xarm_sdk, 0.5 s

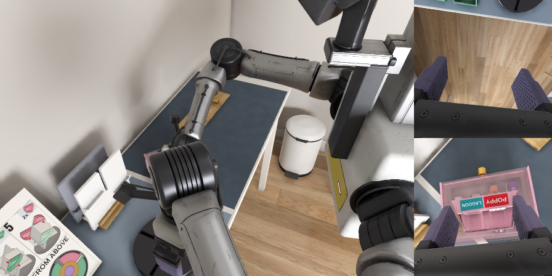R 556 -124 125, 42 -59 -69, -81 -58 -1, 79. L 401 299 364, 2 0 -100, -32 -95 0, 94. Base. Camera 322 538 834, 13 -72 -68, -99 -16 -1
right.set_servo_cartesian([555.5, -123.8, 124.9, -179.5, -46.4, -54.9])
right.set_gripper_position(710)
left.set_servo_cartesian([401.4, 299.3, 364.3, -179.7, -1.0, -18.4])
left.set_gripper_position(850)
base.move(0.0, 0.0, 0.0)

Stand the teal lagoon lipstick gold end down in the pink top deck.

right.set_servo_cartesian([552.7, -167.4, 179.5, -180.0, -42.9, -52.2])
right.set_gripper_position(348)
left.set_servo_cartesian([401.4, 299.0, 364.0, -179.7, -1.0, -18.4])
